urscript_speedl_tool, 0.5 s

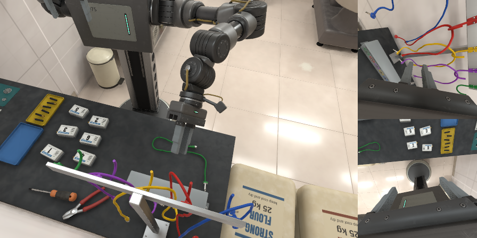R -359 413 696, 0 100 0, -99 0 14, 110. L 10 519 247, -23 54 -81, -64 -71 -29, 23. Base. Camera 879, 1 83 55, 100 -2 0

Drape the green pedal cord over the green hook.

speedl(in_tool([0.000, 0.000, 0.000, 0.00, 0.00, 0.00]), a=5) # right
rq_move(0) # right
speedl(in_tool([-0.153, -0.096, 0.009, 0.33, -0.30, 0.55]), a=5) # left
rq_move(201) # left
set_base([0.000, 0.000, 0.000])
